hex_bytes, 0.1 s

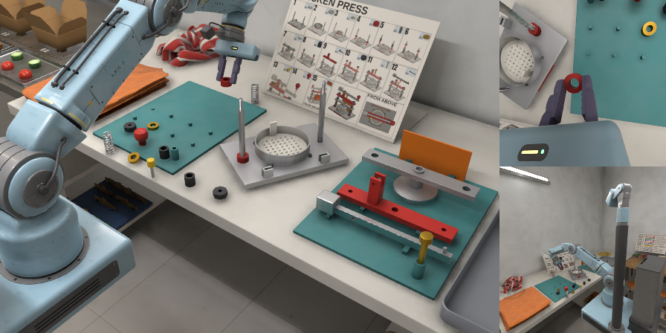R -79 589 1182, -23 82 -53, -92 0 39, 25. Base. Camera 1580, -1 59 81, 100 2 0

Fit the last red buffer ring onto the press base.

85F6B97B289D7FC716FF9800800800
